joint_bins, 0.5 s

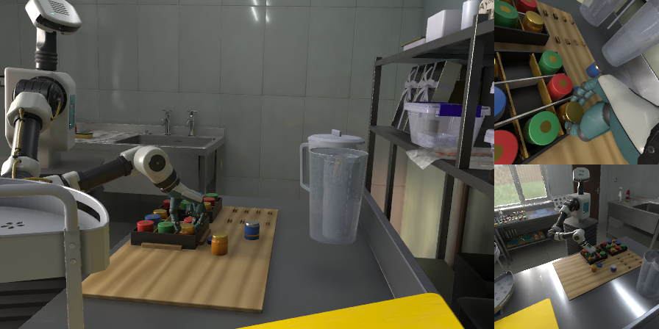R joints 0 49 122 50 -70 3, 439 -333 868, 2 0 -100, 92 38 2, 34, tips 15 21 124, 24 70 125, 6 70 125, -10 42 56, -22 41 52. Torso joints 317. Base. Camera 370 -1476 1253, 20 96 -18, 98 -20 3

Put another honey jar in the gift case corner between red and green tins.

129 131 130 129 127 133 137 126 104 132 129 146 130 128 143 130 128 127 130 127 128 129 128 128 128 128
